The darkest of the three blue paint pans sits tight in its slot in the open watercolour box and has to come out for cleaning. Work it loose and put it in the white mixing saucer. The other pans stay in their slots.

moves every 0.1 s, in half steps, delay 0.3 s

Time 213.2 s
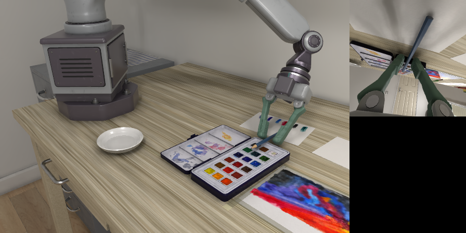C525 R548578388459580456573500432019

hold
hold
hold
R500484500511502489500
R499470502522502479500
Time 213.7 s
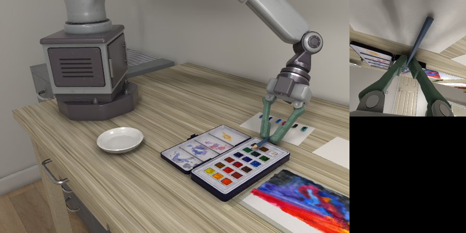C525 R548578388459580456573500432006

R499466502528504475500
R499470502528504475500
R498472499528504475500
R496474498528504475500
R494474498528504475500
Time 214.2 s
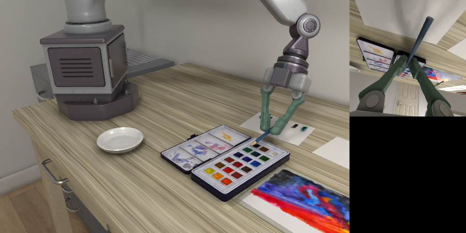C525 R548572389473592472572500431006

R493476497526504474500
R492478494526504474500
R492478494527504472500
R490480494527504472500
R489482491526502474500
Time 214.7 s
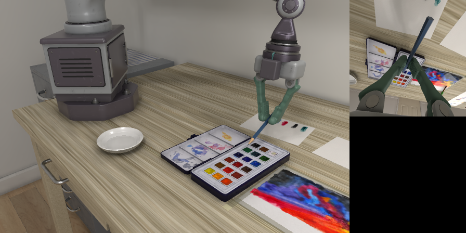C525 R546566388494600494570500428006

R487484490526502474500
R487484490527502472500
R487486490527502472500
R485488489526504474500
R483490489526504474500
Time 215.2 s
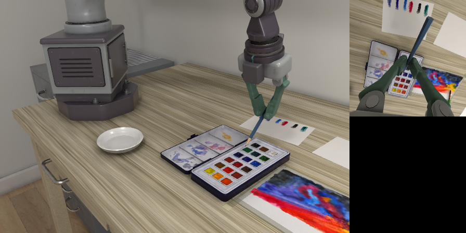C525 R543561385519597518568500426006

R483490489525502471500
R484492487524506469500
R482494486521508470500
R479496487523506470500
R479498487522502472500
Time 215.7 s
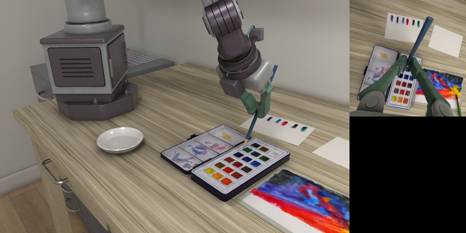C525 R538557382546579539565500424006

R485500489518500477500
R490500494512500486500
hold
R499500497501500498500
hold
